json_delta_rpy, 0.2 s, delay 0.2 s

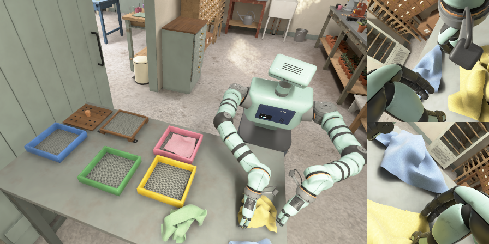R 744 -66 18, 0 0 -100, 98 -18 0, 27, tips 13 20 104, 17 59 105, 4 59 105. L 723 59 87, 0 0 -100, -87 50 0, 31, tips 13 -18 105, 18 -61 106, 3 -61 105. Base. Camera 1230 -201 858, -74 -22 -63, -32 94 4

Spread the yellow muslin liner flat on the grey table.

{"right": {"position": {"x": -0.1, "y": 0.0, "z": -1.6}}}
